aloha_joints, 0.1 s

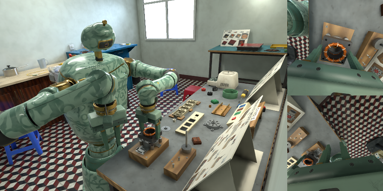R joints 115 67 -82 119 -125 131 37, 433 -309 209, 1 -1 -100, -51 -86 1, 30. L joints 96 1 -83 94 125 -120 36, 430 -70 98, 0 0 -100, 99 -13 0, 78. Torso joints 229. Base. Camera 807 -653 581, -51 76 -39, 85 53 -8
[1.677, 0.012, -1.448, 1.635, 2.175, -2.102, 0.627, 0.71, 2.000, 1.163, -1.431, 2.082, -2.184, 2.292, 0.646, 0.27, 0.229, 0.000, 0.000, 0.000]

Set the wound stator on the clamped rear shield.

[1.653, 0.012, -1.454, 1.635, 2.145, -2.090, 0.616, 0.61, 2.000, 1.165, -1.431, 2.083, -2.184, 2.291, 0.646, 0.27, 0.230, 0.000, 0.000, 0.000]
